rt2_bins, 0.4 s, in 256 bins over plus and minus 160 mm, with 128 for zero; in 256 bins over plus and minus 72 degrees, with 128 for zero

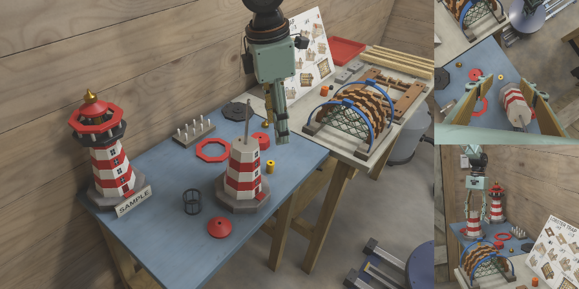R 693 482 192, -14 -15 -98, -73 68 0, 82. Camera 374 1061 664, 52 -57 -64, -74 -67 0

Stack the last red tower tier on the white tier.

0 172 86 89 136 120 129 136
